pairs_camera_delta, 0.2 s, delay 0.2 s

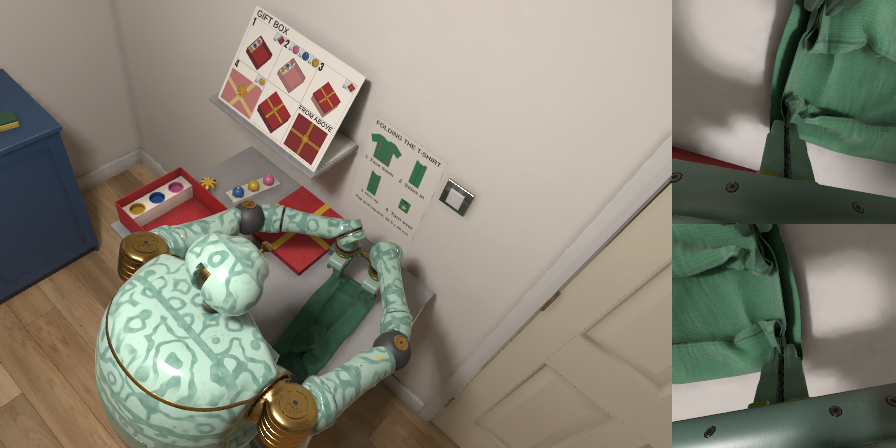R 104 217 1512, -17 62 77, 53 -60 60, 3. L 9 154 1541, -16 63 76, -54 59 -60, 3. Base. Camera 2097, 16 -62 -77

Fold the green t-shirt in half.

R: position x=-1 y=-4 z=-12 rotation rx=+0.0 ry=+0.0 rz=+0.1 grip=-2 | L: position x=-1 y=-4 z=-13 rotation rx=-0.1 ry=-0.1 rz=+0.1 grip=-1 | base forward=+0 left=+0 turn_left=+0.0
